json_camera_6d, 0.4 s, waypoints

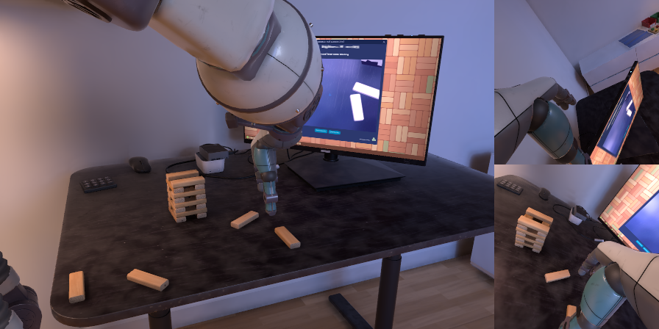R 40 62 832, 1 95 31, -11 -31 94, 66, tips 21 -1 153, 22 117 155, 9 54 93. L 98 -541 1041, 1 95 32, -86 17 -47, 119, tips 21 14 152, 30 -130 154, 6 -130 154. Camera 424, -1 -95 -32
{"right": {"position": [0.040, 0.062, 0.832], "rotation": [-0.994, 0.044, -0.101, -0.110, -0.310, 0.945], "gripper": 0.066, "thumb": [0.021, -0.001, 0.153], "index": [0.022, 0.117, 0.155], "middle": [0.009, 0.054, 0.093]}, "left": {"position": [0.098, -0.541, 1.041], "rotation": [0.503, 0.273, -0.820, -0.864, 0.168, -0.474], "gripper": 0.119, "thumb": [0.021, 0.014, 0.152], "index": [0.030, -0.130, 0.154], "middle": [0.006, -0.130, 0.154]}}

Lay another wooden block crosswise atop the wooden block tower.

{"right": {"position": [0.081, 0.119, 0.825], "rotation": [-0.938, 0.114, -0.328, -0.348, -0.294, 0.890], "gripper": 0.066, "thumb": [0.021, -0.001, 0.153], "index": [0.022, 0.118, 0.155], "middle": [0.009, 0.054, 0.093]}, "left": {"position": [0.099, -0.542, 1.041], "rotation": [0.503, 0.273, -0.820, -0.864, 0.168, -0.474], "gripper": 0.119, "thumb": [0.021, 0.013, 0.152], "index": [0.030, -0.130, 0.154], "middle": [0.006, -0.130, 0.154]}}
